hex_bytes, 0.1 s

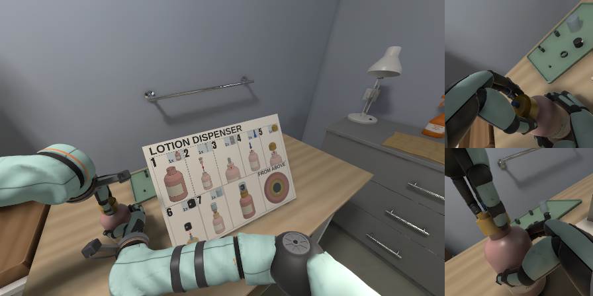R -301 400 266, -88 36 30, 32 -1 95, 60, tips 13 4 104, 18 76 105, 4 76 106. L -304 333 268, 2 100 0, 61 -1 -79, 40, tips 12 -13 105, 18 -66 106, 4 -65 105. Base. Camera 463, -2 54 84, 100 3 0

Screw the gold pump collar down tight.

7FF8047FD80080080071B80080080080080080080080080080080080080580478D9018097C67EE8008157FA800800800800800800
